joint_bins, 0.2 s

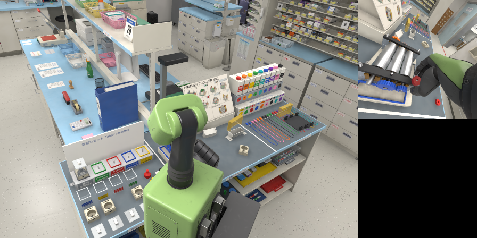R joints 27 41 45 -89 105, 397 -633 139, 2 -2 -100, -64 -76 0, 36, tips 15 21 125, 23 72 125, 6 72 125, -10 40 66. Torso joints 919. Base. Camera -156 406 1209, 39 -71 -58, -86 -51 5

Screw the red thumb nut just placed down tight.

127 128 129 131 108 96 128 128 128 128 128 128 128 128 128 128 128 128 128 128 128 128
